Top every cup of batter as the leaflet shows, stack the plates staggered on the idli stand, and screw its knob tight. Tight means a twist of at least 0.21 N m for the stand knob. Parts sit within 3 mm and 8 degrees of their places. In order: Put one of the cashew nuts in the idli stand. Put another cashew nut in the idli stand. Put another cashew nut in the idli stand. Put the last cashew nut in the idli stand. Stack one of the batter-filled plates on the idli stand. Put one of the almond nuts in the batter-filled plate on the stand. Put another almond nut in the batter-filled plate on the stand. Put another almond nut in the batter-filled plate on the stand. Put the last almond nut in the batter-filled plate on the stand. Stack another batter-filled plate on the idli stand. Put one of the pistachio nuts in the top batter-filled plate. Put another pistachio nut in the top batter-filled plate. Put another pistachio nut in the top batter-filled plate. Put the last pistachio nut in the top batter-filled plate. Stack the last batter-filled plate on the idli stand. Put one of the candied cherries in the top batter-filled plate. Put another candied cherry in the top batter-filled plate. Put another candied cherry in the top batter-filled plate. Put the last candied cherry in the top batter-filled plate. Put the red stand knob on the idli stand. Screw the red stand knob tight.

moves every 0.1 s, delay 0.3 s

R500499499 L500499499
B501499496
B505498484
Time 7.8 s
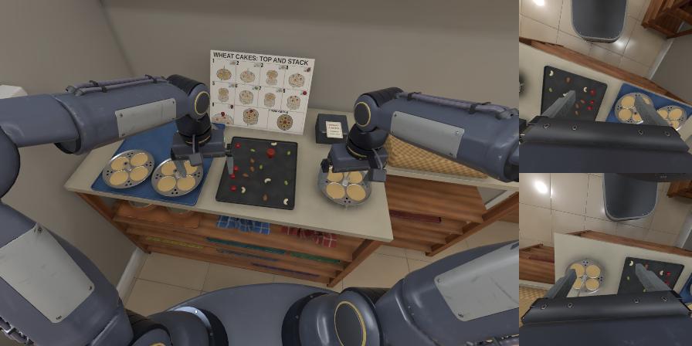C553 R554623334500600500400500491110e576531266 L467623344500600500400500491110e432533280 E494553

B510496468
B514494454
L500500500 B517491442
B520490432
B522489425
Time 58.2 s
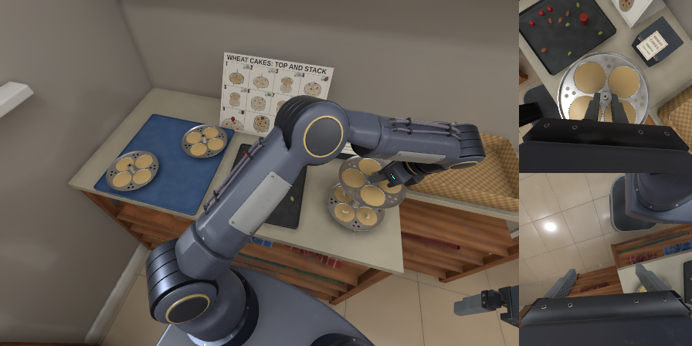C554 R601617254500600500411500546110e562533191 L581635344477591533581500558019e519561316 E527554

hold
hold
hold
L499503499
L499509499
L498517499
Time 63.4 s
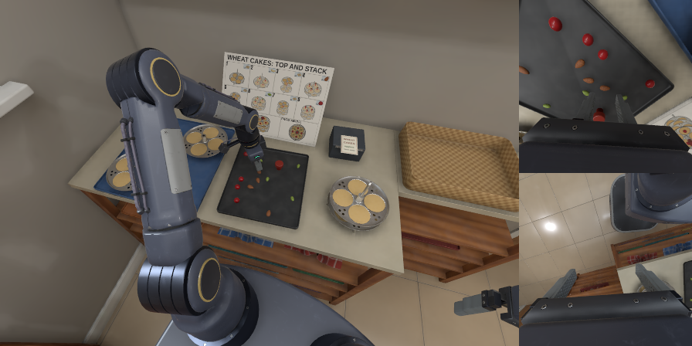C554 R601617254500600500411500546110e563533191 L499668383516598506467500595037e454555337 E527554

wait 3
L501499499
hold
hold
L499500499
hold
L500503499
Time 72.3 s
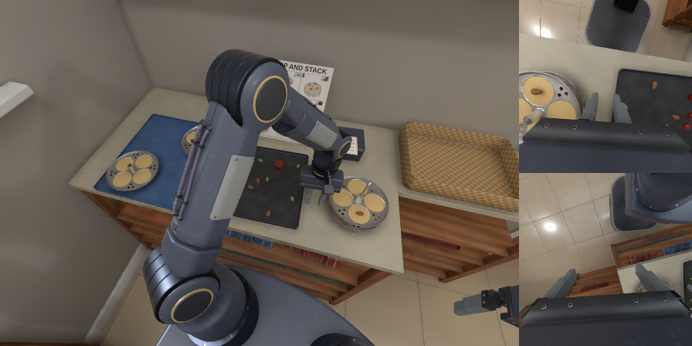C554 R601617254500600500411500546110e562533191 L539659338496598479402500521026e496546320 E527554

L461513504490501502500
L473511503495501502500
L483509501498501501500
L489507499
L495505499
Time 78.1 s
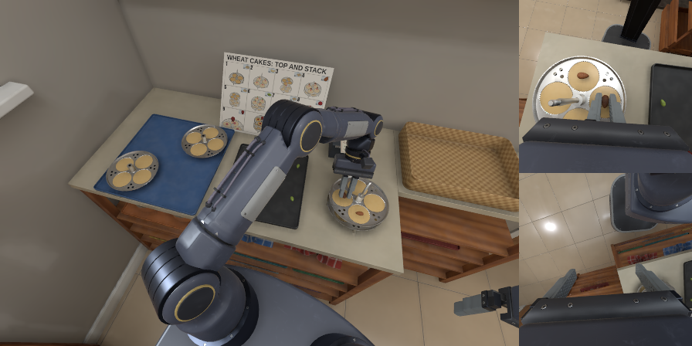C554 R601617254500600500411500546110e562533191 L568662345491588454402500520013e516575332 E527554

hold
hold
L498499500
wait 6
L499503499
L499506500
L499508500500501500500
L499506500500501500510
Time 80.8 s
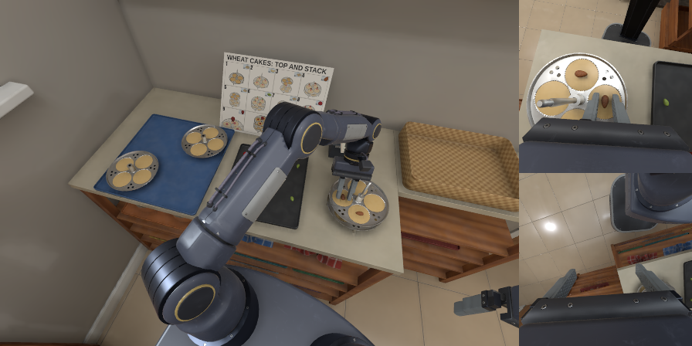C554 R601617254500600500411500546110e562533191 L568664345490588454402500521023e516577332 E527554

L442498516509508497500
L437500516510510497500
L434502517510510497500
L435504516510510497500
L435506515509509497500
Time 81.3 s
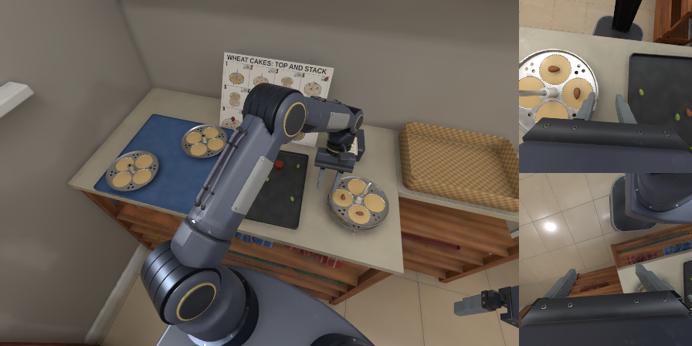C554 R601617254500600500411500546110e562533191 L551661352490592461404501527037e505565333 E527554

L434507515508508497500
L437507514507506498500
L444507512505505498500
L453507510503504499500
L465507507502502499500
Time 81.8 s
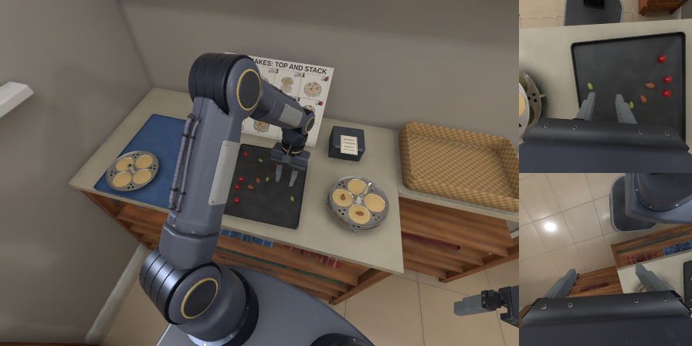C554 R601617254500600500411500546110e562533191 L518663361490597479410501543037e485552332 E527554

L475506505
L484504503501500500500
L489503501
L494503500
L496502500
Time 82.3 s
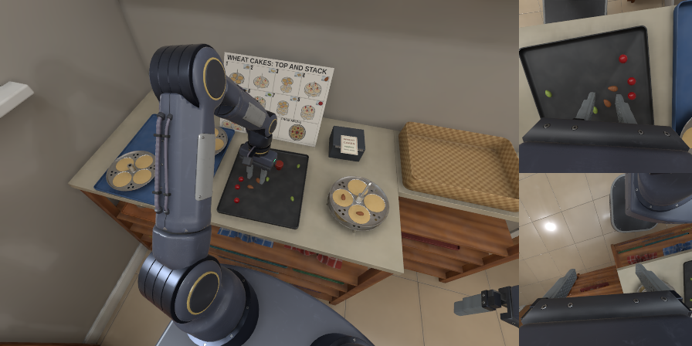C554 R601617254500600500411500546110e563533191 L497667366492598485412501548037e473550333 E527554

hold
hold
L500500499
hold
L500501499
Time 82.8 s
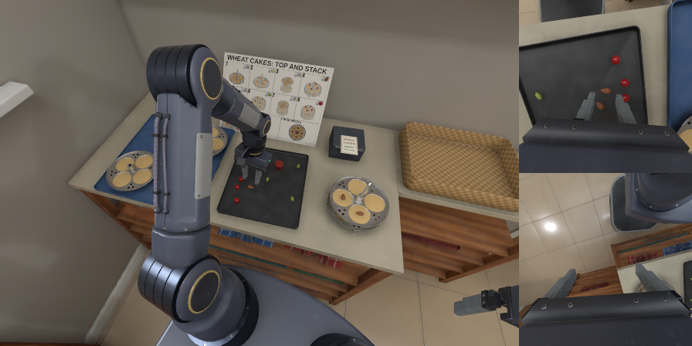C554 R601617254500600500411500546110e563533191 L493669366492599485412500548037e472550333 E527554

L499505498
L498512497
L497518496500501500500
L497521496
L498518497
L499513498
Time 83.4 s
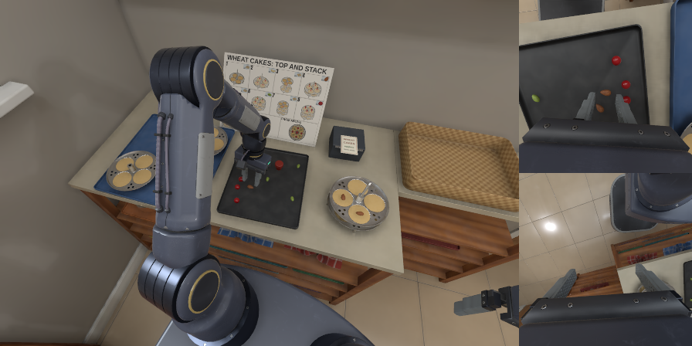C554 R601617254500600500411500546110e563533191 L493672366492599485412500548037e473551334 E527554

L499507499
L499502499
hold
L500499499500500500483
hold
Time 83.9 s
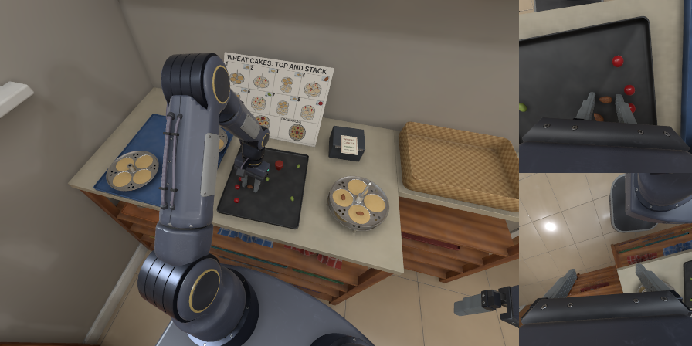C554 R601617254500600500411500546110e562533191 L492679365492599485413500548037e474556338 E527554

hold
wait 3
L500499500500500500496
hold
hold
L499500499
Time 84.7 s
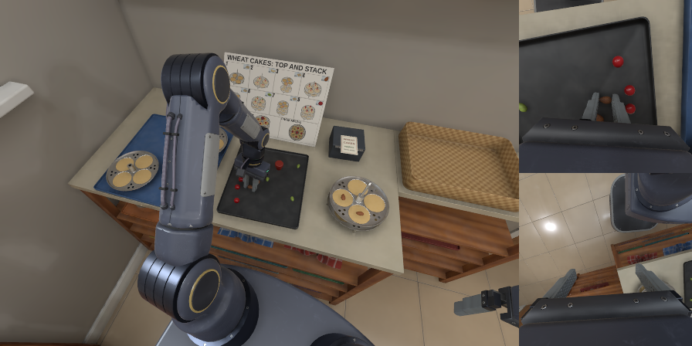C554 R601617254500600500411500546110e563533191 L492679365492598485413500548024e474556338 E527554

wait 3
L504494499
L510489498
L523484497500498500500
L536482496500497500500
L551480495500495500500
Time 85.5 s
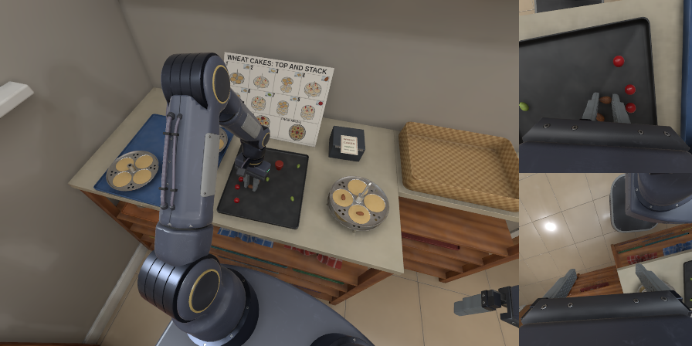C554 R601617254500600500411500546110e563533191 L494678365492598485413500548023e475555338 E527554

L559481493500494500500
L563483493500494500500
L565484493500493500500
L563486493500493500500
L564486493500493499500
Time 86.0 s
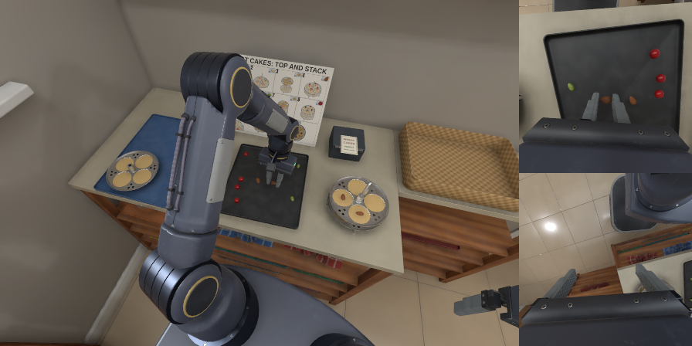C554 R601617254500600500411500546110e562533191 L516669362492598484409500542023e484553333 E527554

L563488493500493499500
L564489493500493499500
L564491493500493499500
L561493494501494499500
L552496495501495500500
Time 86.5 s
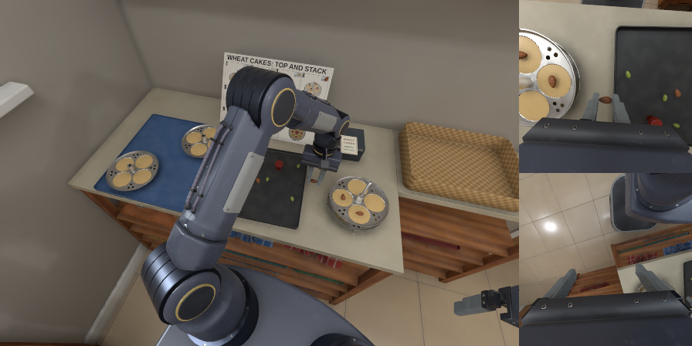C554 R601617254500600500411500546110e562533191 L549662359494598483405500530023e501557329 E527554

L544498495500496500500
L532501496500497499500
L523503497500498499500
L514503498
L508504499
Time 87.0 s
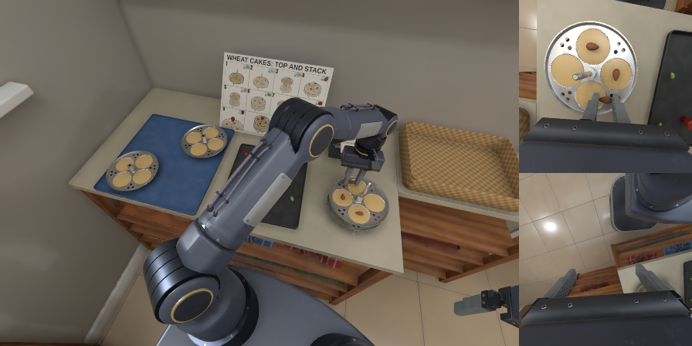C554 R601617254500600500411500546110e562533191 L577660356496598483402499521023e519570326 E527554

L503503500
L501503500
hold
hold
hold
